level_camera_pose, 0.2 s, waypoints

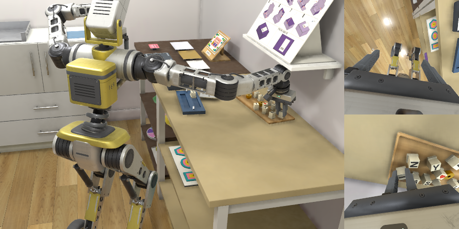R 491 759 1575, 19 96 21, -76 0 65, 19. L -272 582 1880, 0 100 0, 93 0 -36, 110. Base. Camera 792, 0 44 90, 100 -1 0
R623690644519596521424500565019 L432646720500600500593500464110 B500500500

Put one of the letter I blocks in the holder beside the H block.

R622688644526593526425503566010
